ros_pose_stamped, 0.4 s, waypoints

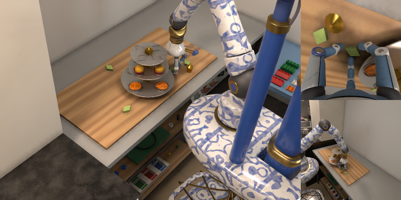R 476 -111 29, 0 0 -100, 15 99 0, 42, tips 0 -29 147, 26 15 147, -25 14 147. Base. Camera -419 944 1188, 50 -51 -71, -69 -72 4
pose: {position: {x: 0.4762, y: -0.1114, z: 0.0290}, orientation: {x: -0.074, y: -0.997, z: -0.001, w: 0.002}}
gripper: {position: 0.0419}
thumb: {thumb_x: 0.0000, thumb_y: -0.0287, thumb_z: 0.1465}
index: {index_x: 0.0256, index_y: 0.0145, index_z: 0.1468}
middle: {middle_x: -0.0251, middle_y: 0.0142, middle_z: 0.1470}
base: {forward: 0.0000, left: 0.0000, turn_left: 0.000}

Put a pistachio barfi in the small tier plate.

pose: {position: {x: 0.4763, y: -0.1115, z: 0.0286}, orientation: {x: -0.075, y: -0.997, z: -0.001, w: 0.002}}
gripper: {position: 0.0252}
thumb: {thumb_x: 0.0000, thumb_y: -0.0183, thumb_z: 0.1465}
index: {index_x: 0.0161, index_y: 0.0093, index_z: 0.1468}
middle: {middle_x: -0.0201, middle_y: 0.0111, middle_z: 0.1470}
base: {forward: -0.0002, left: 0.0000, turn_left: 0.000}
